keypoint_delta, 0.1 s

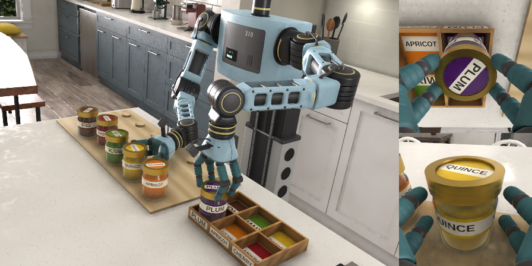R -132 524 1020, -63 15 -76, -77 0 63, 80, tips 19 -48 131, 19 48 131, -19 48 131, -19 -47 131. L 79 478 834, 0 100 0, -59 0 81, 51, tips 19 34 131, 19 -34 131, -19 -34 131, -19 35 131. Base. Camera 576, 3 38 92, 100 -9 0

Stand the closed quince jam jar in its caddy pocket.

R500500500492500507508500494t500507500i500493500m500494500r500506500 L500502500509500487492500511t499494499i501509499m501508499r501491499 B500500500
